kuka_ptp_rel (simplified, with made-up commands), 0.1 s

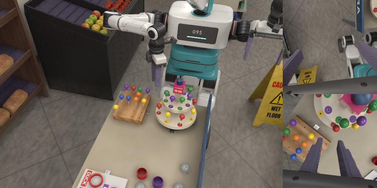R joints 113 36 -91 97 -72 97 -59, 456 -148 226, 5 3 -100, 85 52 6, 34. L joints 146 58 -105 103 -52 115 -130, 340 299 353, 0 0 -100, 0 -100 0, 128. Torso joints 314. Base. Camera 1386 25 1027, -71 -19 -68, -25 97 0

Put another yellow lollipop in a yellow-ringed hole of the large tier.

R: PTP_REL {A1 -1.48, A2 2.24, A3 -0.57, A4 -0.16, A5 -1.42, A6 -0.24, A7 -3.75}
L: PTP_REL {A1 -0.01, A2 0.06, A3 -0.01, A4 0.00, A5 -0.03, A6 0.01, A7 -0.05}
